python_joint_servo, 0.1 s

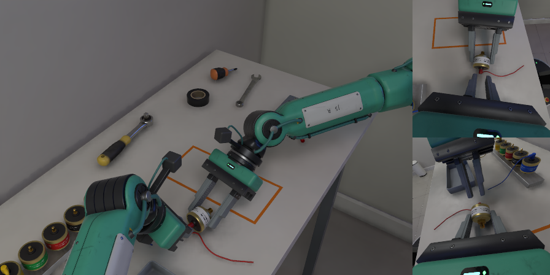R joints 70 47 -84 101 -71 37 -44, 605 -75 25, 15 80 -58, 98 -19 0, 44. L joints 78 28 -82 90 -80 64 -48, 613 -13 48, -6 -57 -82, -97 23 -8, 20. Torso joints 577. Camera 298 357 674, 44 -62 -65, -82 -57 0
right.servo_j([1.217, 0.822, -1.460, 1.770, -1.233, 0.654, -0.763])
right.gripper.move(0.044)
left.servo_j([1.355, 0.486, -1.431, 1.567, -1.390, 1.118, -0.843])
left.gripper.move(0.020)
torso.move(0.577)

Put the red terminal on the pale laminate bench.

right.gripper.move(0.034)
left.servo_j([1.347, 0.489, -1.430, 1.582, -1.410, 1.082, -0.792])
